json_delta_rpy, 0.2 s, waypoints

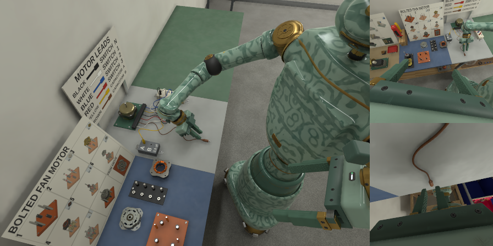R 411 -182 48, -58 33 -74, -51 -86 1, 21. L 392 245 479, 55 -40 -73, -75 -62 -22, 110. Base. Camera 614 317 883, -15 -57 -81, -96 29 -2

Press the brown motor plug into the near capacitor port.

{"right": {"position": {"x": -16.8, "y": 9.0, "z": -22.2}, "rotation": {"roll": -0.2, "pitch": -0.2, "yaw": 0.0}, "grip": 0.20}, "left": {"position": {"x": -0.4, "y": 0.2, "z": -0.3}, "rotation": {"roll": 0.1, "pitch": 0.0, "yaw": 0.0}}, "base": {"forward": 0.3, "left": 0.1, "turn_left": 0.1}}
